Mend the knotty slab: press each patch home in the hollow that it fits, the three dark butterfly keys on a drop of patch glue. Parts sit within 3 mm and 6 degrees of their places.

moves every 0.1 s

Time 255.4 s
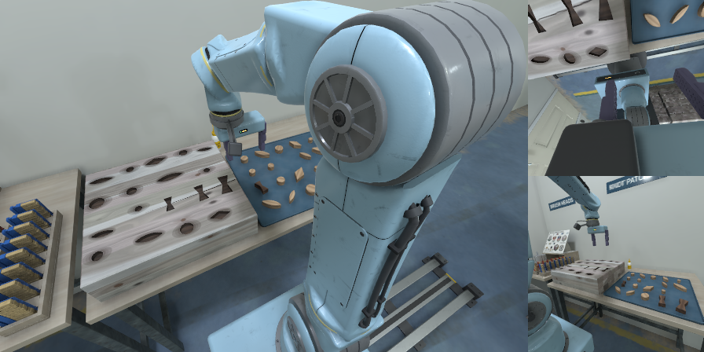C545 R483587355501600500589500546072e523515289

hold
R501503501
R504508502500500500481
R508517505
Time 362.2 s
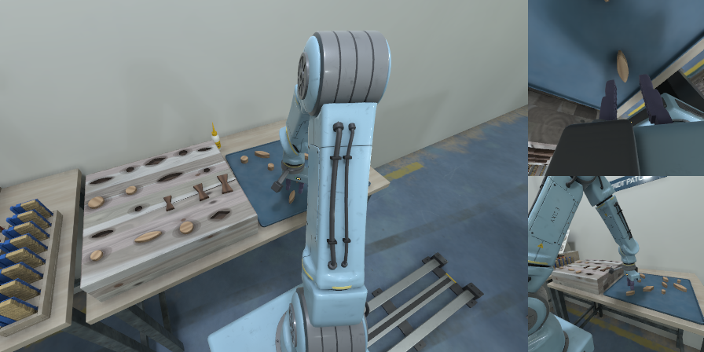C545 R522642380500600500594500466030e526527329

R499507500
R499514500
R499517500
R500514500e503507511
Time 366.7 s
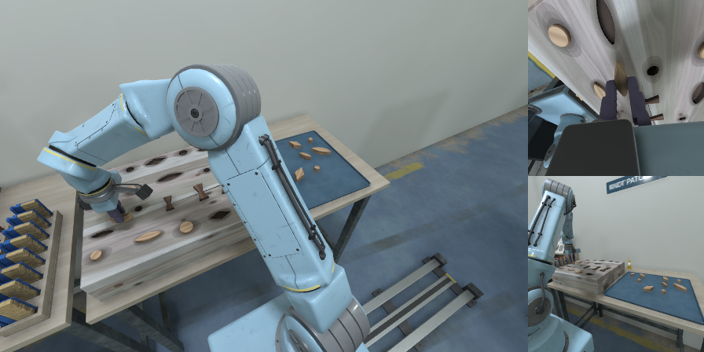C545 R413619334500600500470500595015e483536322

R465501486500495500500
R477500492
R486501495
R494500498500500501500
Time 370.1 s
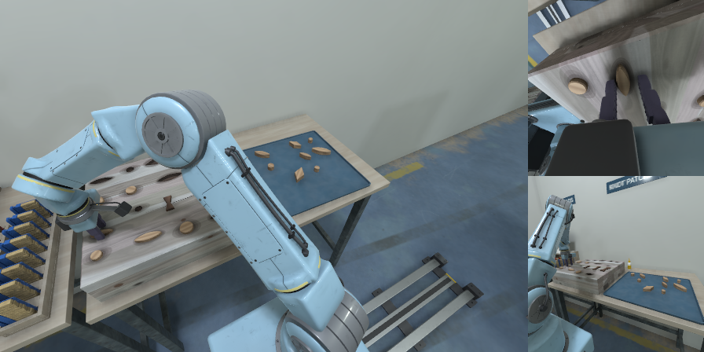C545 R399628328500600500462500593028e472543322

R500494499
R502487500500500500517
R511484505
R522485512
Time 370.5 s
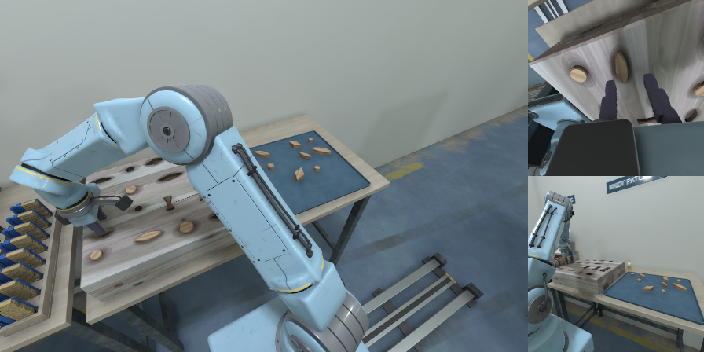C545 R401624329500600500462500593036e475541322

R535489519499499500500
R543494524500498500500
R547498526500497500500
R549500526500496500500e538486506
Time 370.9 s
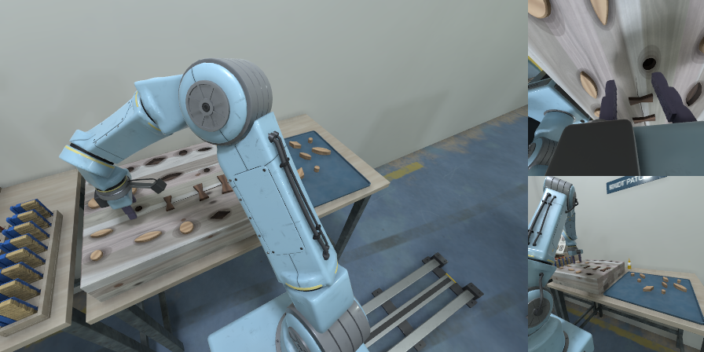C545 R421621340500600500459500591045e489533323

R550500527500496500500
R548500526500495500500
R548500526500495500500
R550500527500495500500
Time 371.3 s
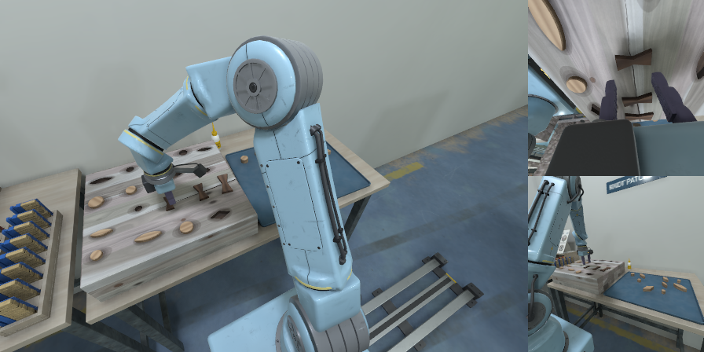C545 R440621350499600500453500589045e505528324

R549500526500495500500
R549500526500495499500
R548500527500495499500
R548500526500495500500
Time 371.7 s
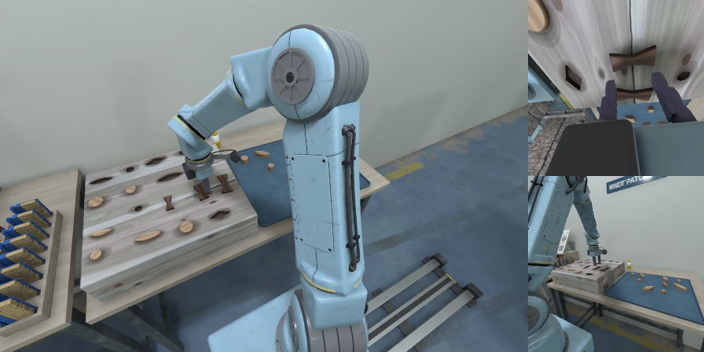C545 R461621361500600499447500585045e517525323

R549500526500495500500
R549500527501495500500
R549500527501495500500
R548502526500495499500
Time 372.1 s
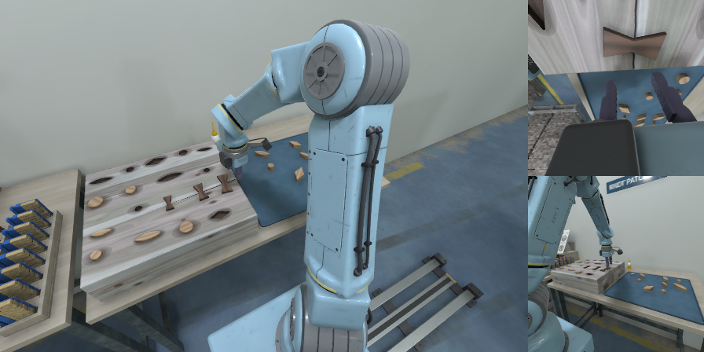C545 R482621373499600500440499580045e527524323

R548506526500495499500
R548509526500495500500
R549513526500495500500
R546518525500495499500e525512517
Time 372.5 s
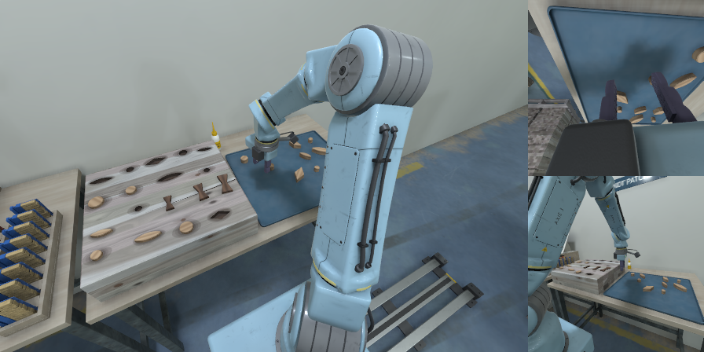C545 R503625384499600499434500575045e536526327

R546521524501495499500
R545521524501496500500
R544522523500497500500
R543522523500497500500
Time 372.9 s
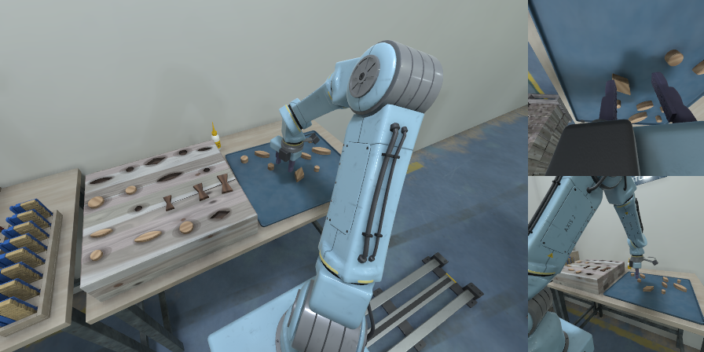C545 R524635396499600499429500571045e547533335

R537519520
R531516516
R521511511
R514507507
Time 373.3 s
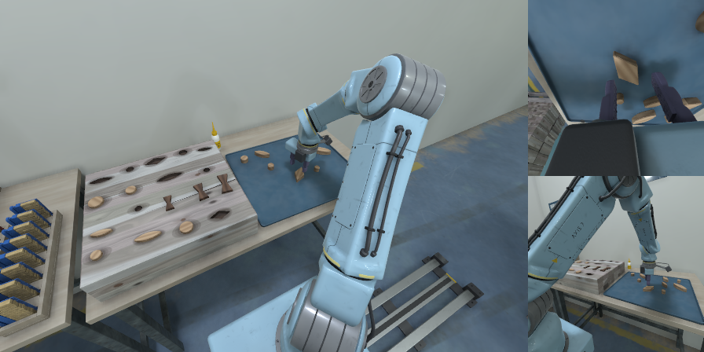C545 R536641402499600500429500570045e554539341

R506502503
hold
hold
hold
R499507500
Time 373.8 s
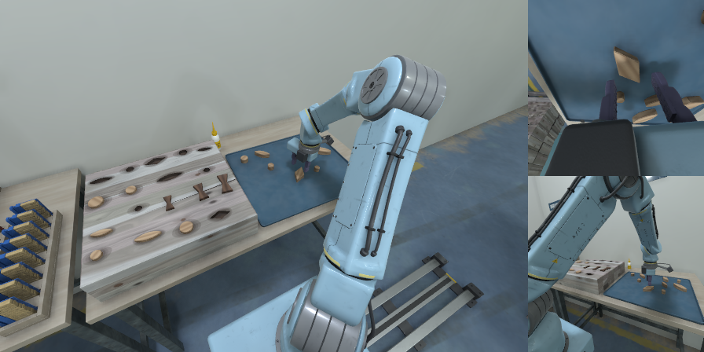C545 R537641403499600500428500570045e555540341

R499514501
R500517501
R500515500
R500511500
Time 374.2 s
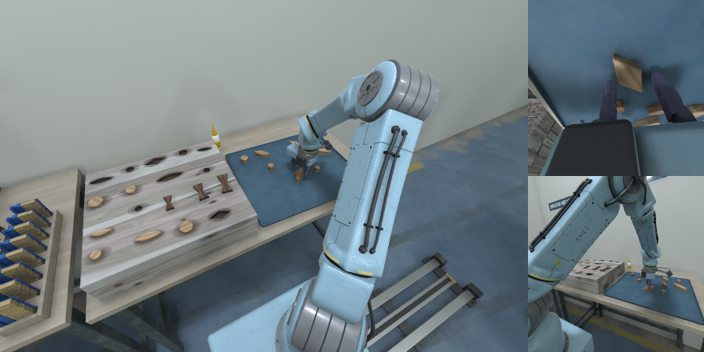C545 R537648403499600500429500570045e556543345

R499506501
R499503501
R498501502
hold
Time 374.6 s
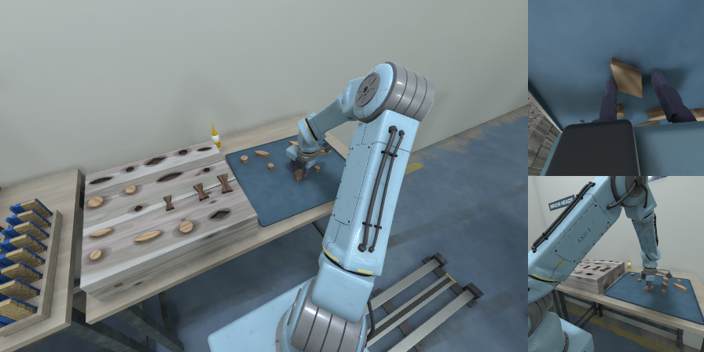C545 R537649403499600500429500570045e555544346

hold
R500500500500500499460
R500500500500500499460
R500500500500500500460
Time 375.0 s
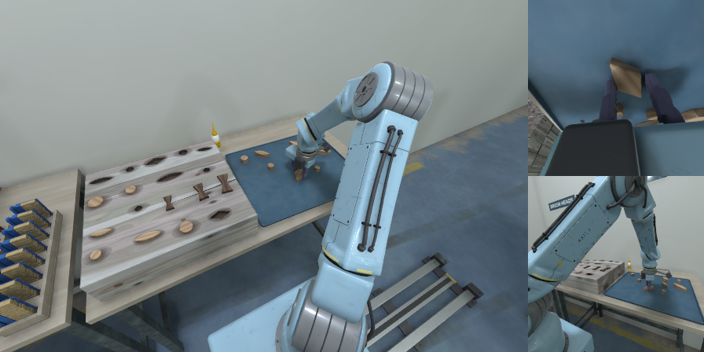C545 R536649403500600500429500570037e555544346

R500500500500500500468
hold
hold
hold
hold
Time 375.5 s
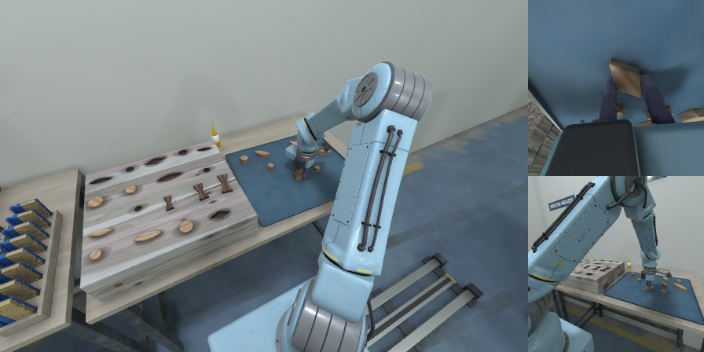C545 R536649403500600500429500570031e555544346

R500494500
R500486500
R496475500
R490468500
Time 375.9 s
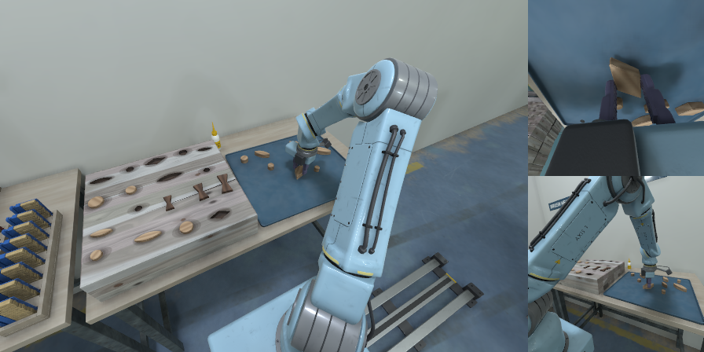C545 R536644404500600500428500570031e554541343

R475467499500501501500
R461470498500503501500
R453474498499505500500
R450476497499507500500
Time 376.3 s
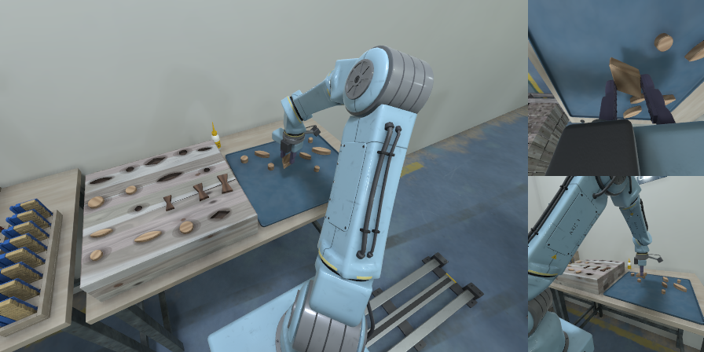C545 R524632403500600500431500572031e546535339

R448479497500509500500
R448479498500509500500
R447480497500509500500
R449484497500510500500
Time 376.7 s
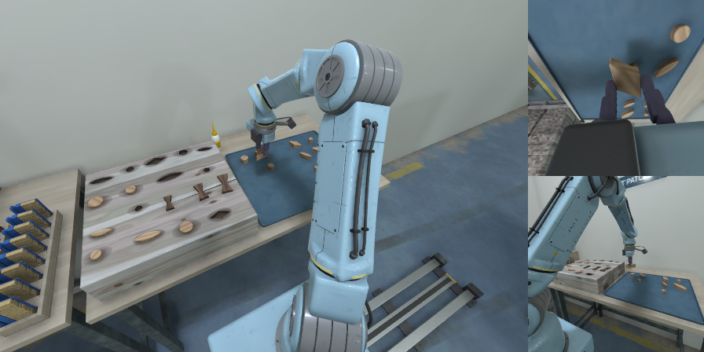C545 R499621402500600500442500581031e534533338

R447487497500510501500
R446492498500509501500
R444496498500509500500
R445500498500509500500
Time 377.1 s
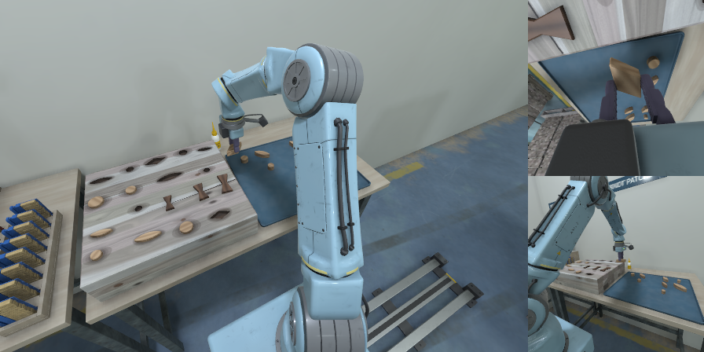C545 R475617401500600500455500589031e521535341

R445501497500509500500
R445502497500510500500e468515512
R444502497500510500500
R445502498500509500500
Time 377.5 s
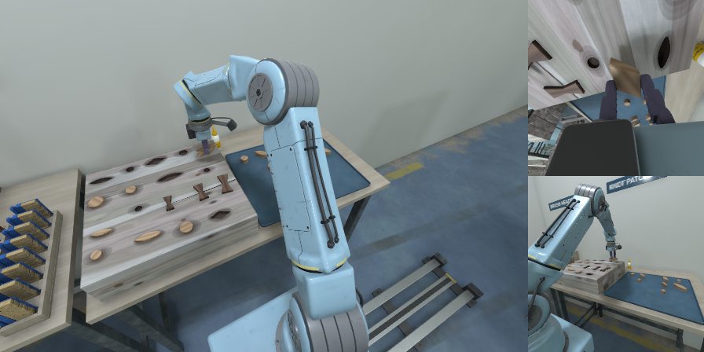C545 R451618399500600500468500595031e506542345

R445502497500509500500
R445502498500509501500
R445502498500507501500
R446502497500505500500
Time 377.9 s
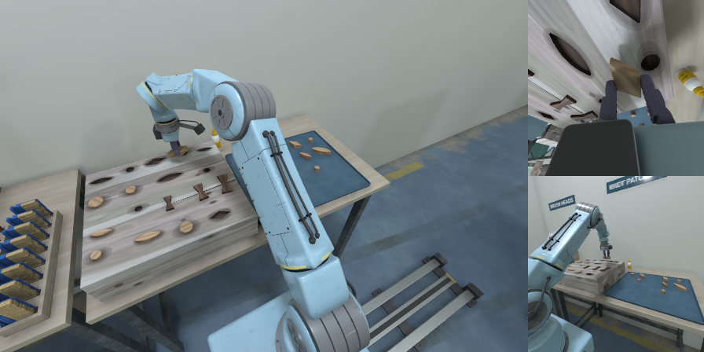C545 R427619398500600500480500598031e489552348

R453502497500503500500
R462501498
R474501499
R485501499
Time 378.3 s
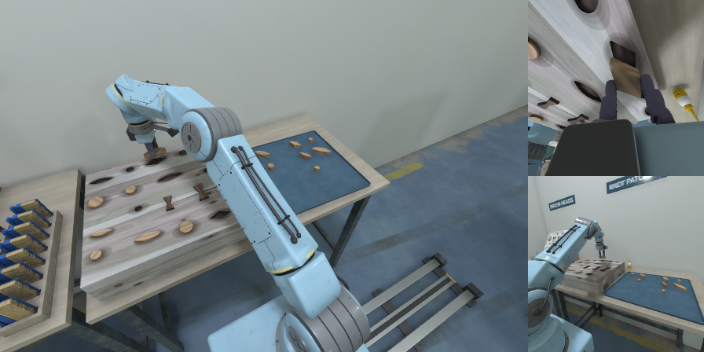C545 R410619398500600499483500599031e474564347

R493500500
hold
hold
hold
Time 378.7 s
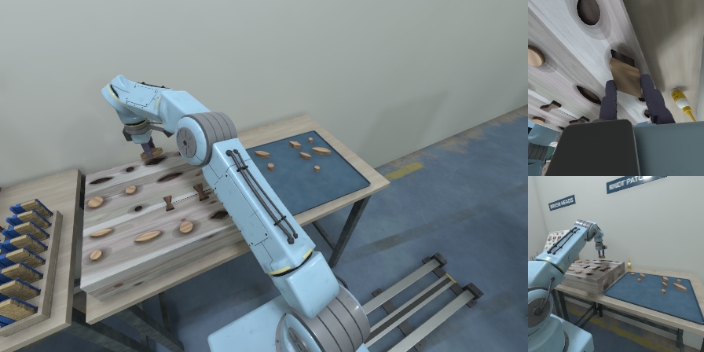C545 R409619398500600500483500599031e472566347

R501507500501501500500
R501514500501500499500
R501514500501500499500
R500511500
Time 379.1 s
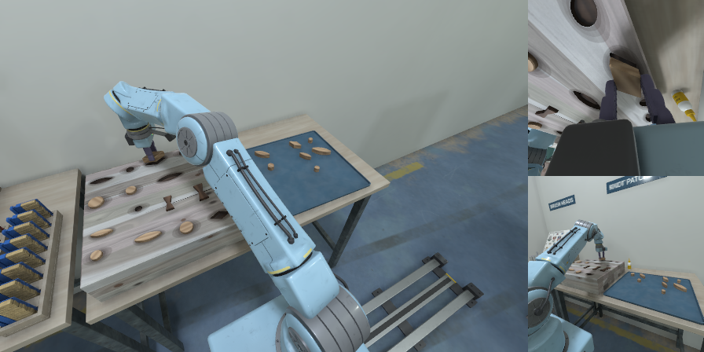C545 R409624397501600501483499599031e473566347

R500508500
R500509500
R500510500
R500511500
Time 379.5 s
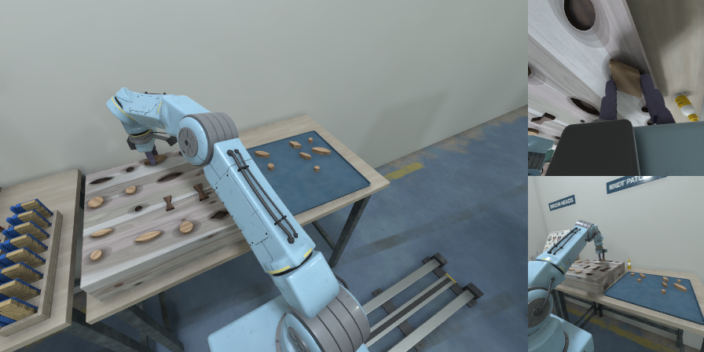C545 R409628397501600501483499599031e473566348

R500507500
hold
hold
R500502500
R500500500499500500513
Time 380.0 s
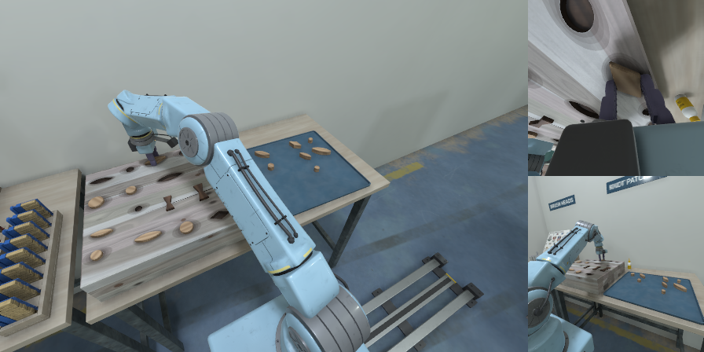C545 R409629397500600501484499599031e473566348

hold
R500500500500500500500
hold
hold
R500499499
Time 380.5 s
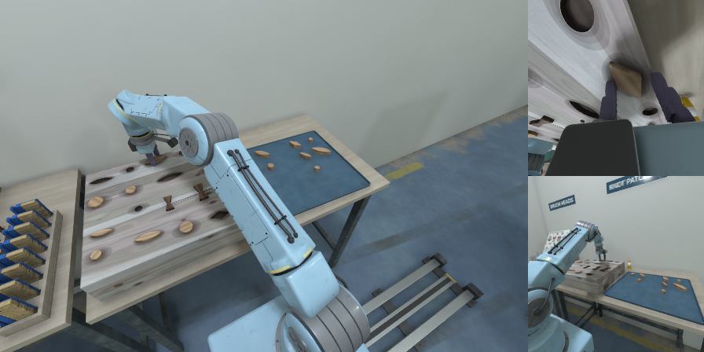C545 R409629397500600501484499599044e473567348

R501499498
R501499498
R500500499
hold
hold
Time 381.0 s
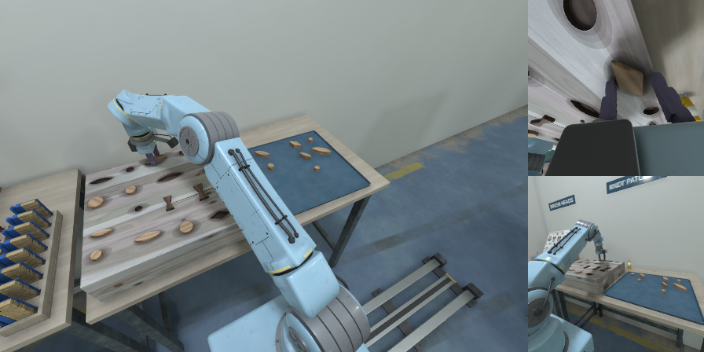C545 R409629397500600501484499599044e473566348

R500494500
R502488500
R510484504
R521484509500500500488
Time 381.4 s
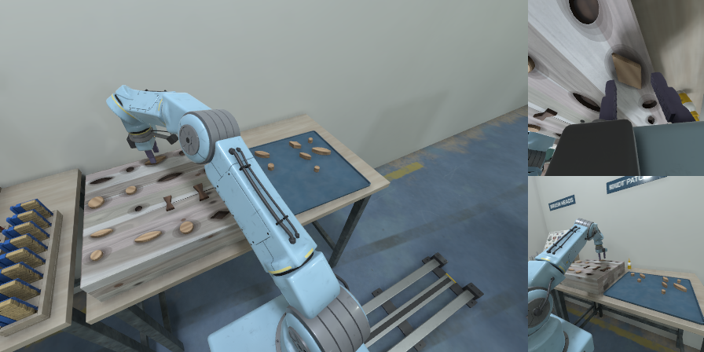C545 R411624397500600501484499599044e475564348

R534488514500501500500
R543493518500503500500
R548497521500504500500e535485509
R549499521500505500500
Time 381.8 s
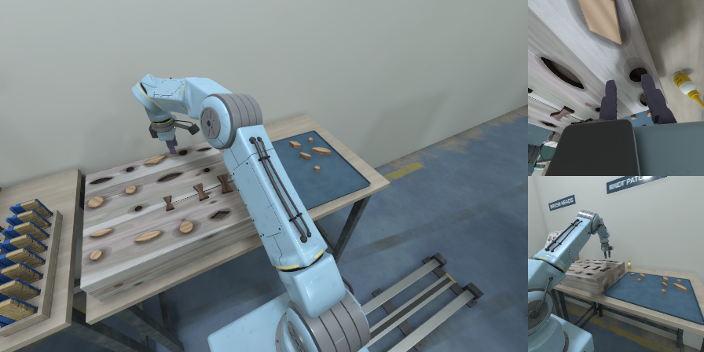C545 R428621405500600501487499599032e487556350

R549500520500505500500
R549500520500506500500
R550500521499507500500
R549500521500507500500
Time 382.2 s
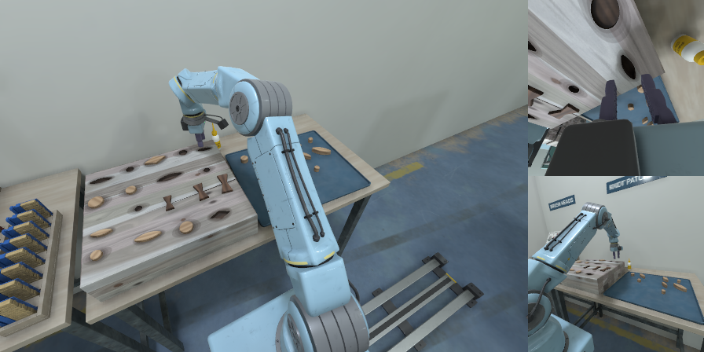C545 R449621414500600500496500600032e500552353

R548501520500506500500
R549502520500506500500
R548505520500506500500
R548507520500506500500
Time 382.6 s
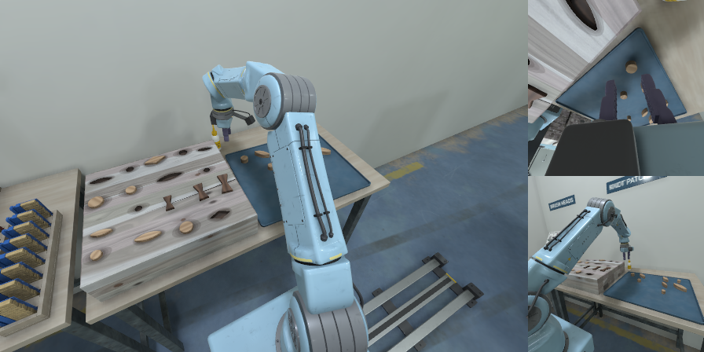C545 R468621421500600500504500600032e511550355

R548510521500507500500
R547512520500507500500
R547514519500507500500
R547515519500506500500
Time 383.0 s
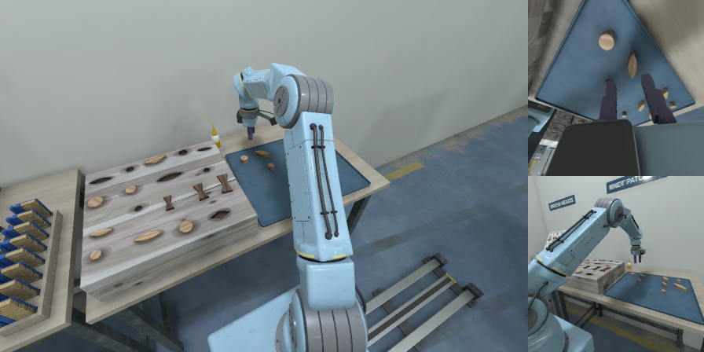C545 R488626430500600500515500599032e521553359

R548515520500506500500
R547515520500506500500e524516513
R548516520500506499500
R547516520500506500500
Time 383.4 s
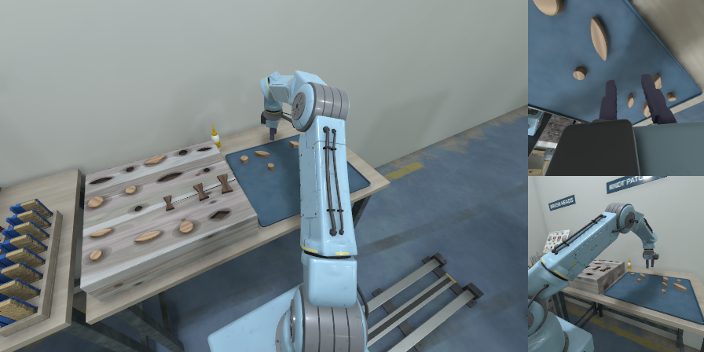C545 R511634440500600500525500597032e531560364

R546515519500505500500
R545514518500503500500
R540512516500502500500
R532510513
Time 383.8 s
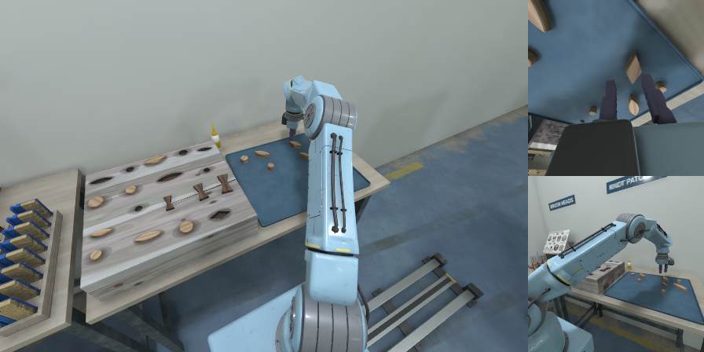C545 R531640448500600500530501595032e539570369

R520506508
R513504505
R506502503
hold
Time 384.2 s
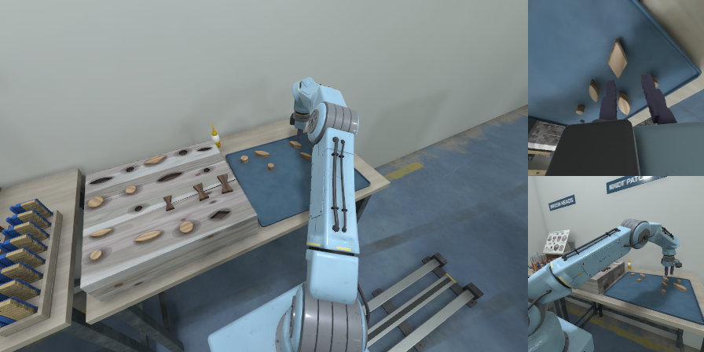C545 R537642450500600500530500595032e541574371

hold
hold
B500496500
B500484500
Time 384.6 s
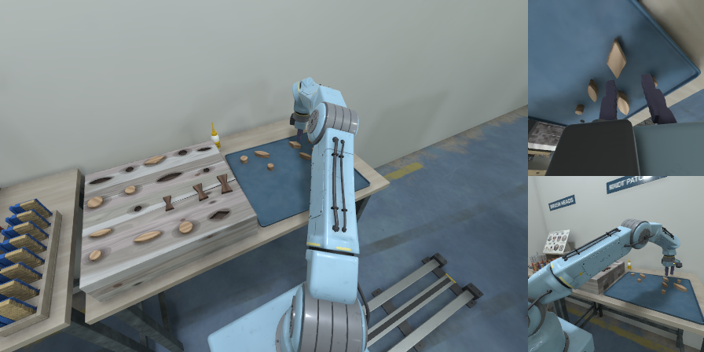C545 R537641450500600500530500595032e541574371

B500470500
B500463500
B500468500
B500482500
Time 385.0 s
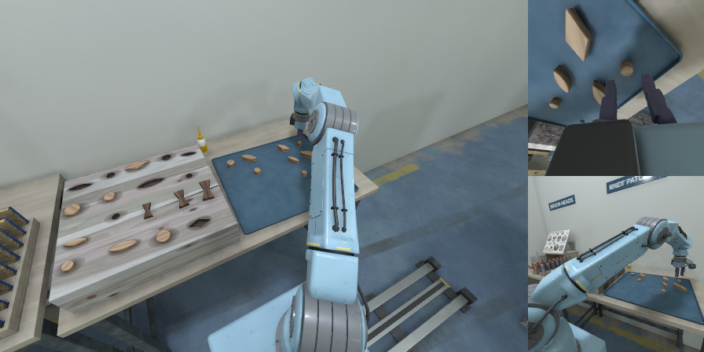C545 R537642450500600500530500595032e541574371

hold
hold
hold
hold
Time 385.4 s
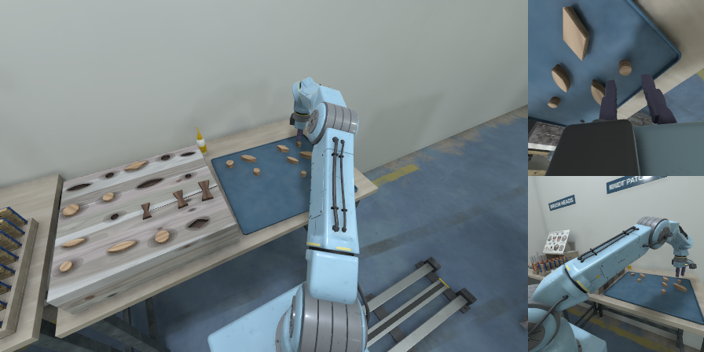C545 R537642450500600500530500595032e541574371

hold
R501507500
R502514501
R501517501
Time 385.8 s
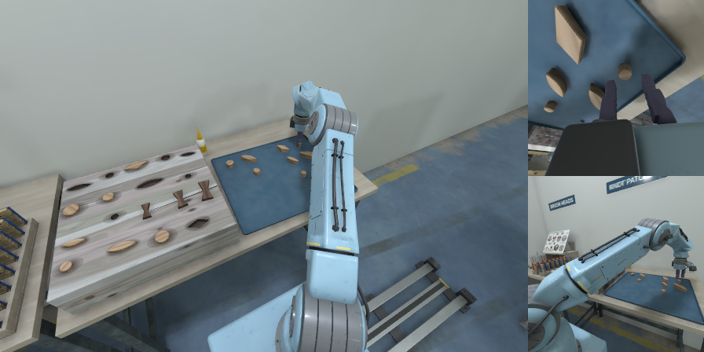C545 R537645451500600500530500595032e541575372

R501514500
R501510500
R500507501
R500503502
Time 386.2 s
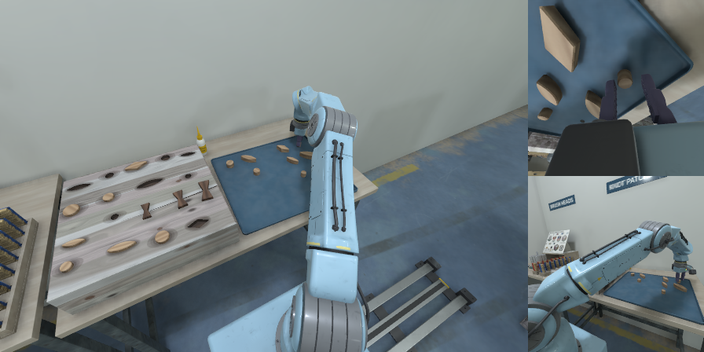C545 R537650451499600500530500595032e542577372

R501500502
hold
R500500501
R500500501500500499467
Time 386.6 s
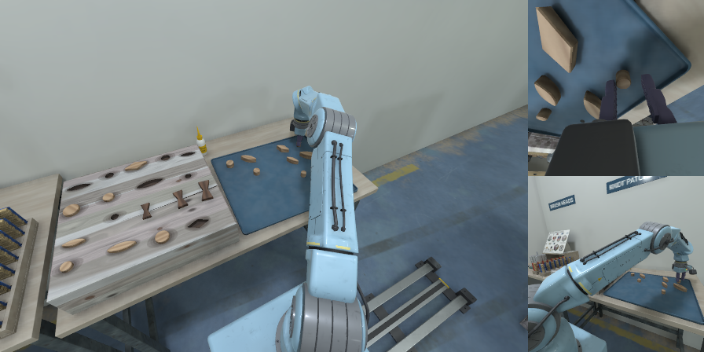C545 R538650451500600500530500595032e542578373

R500500500
hold
hold
hold
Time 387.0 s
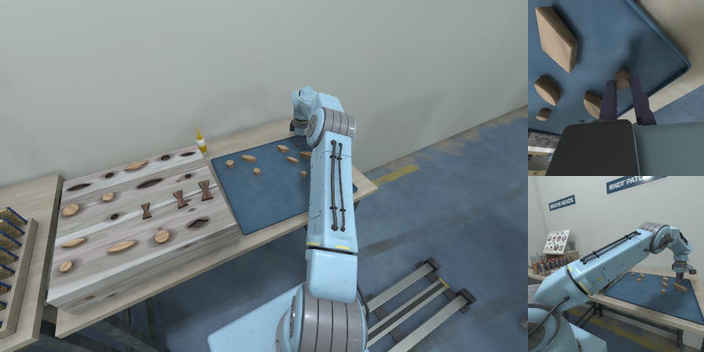C545 R538650451500600500530500595018e541578373

hold
hold
hold
R500493500
R499485500
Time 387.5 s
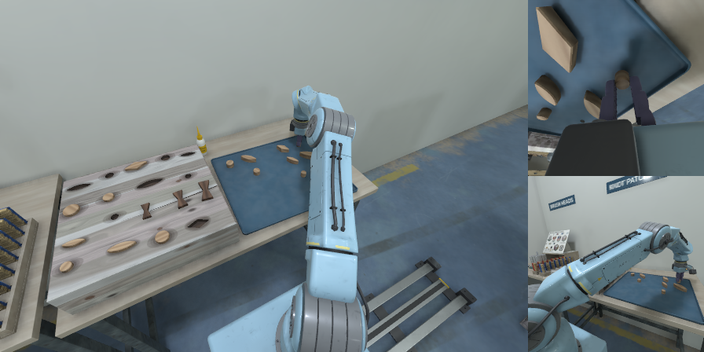C545 R538649451500600500530500595018e541578373

R496476497
R491471493
R479471485500501500500
R466477477500502501500
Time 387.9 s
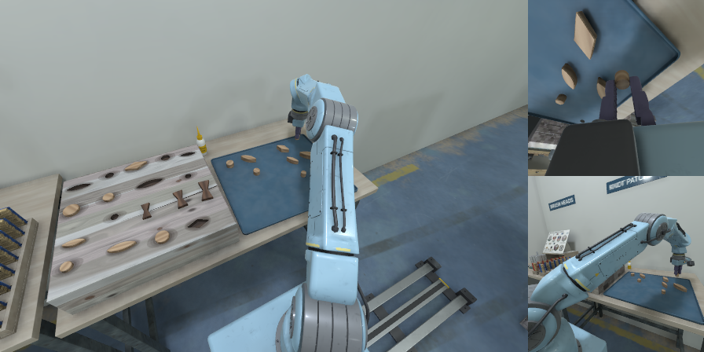C545 R533637448500600500531500595018e539569369

R459482471500502500500
R456485469500503500500
R455487469499504500500
R455487469499504500500
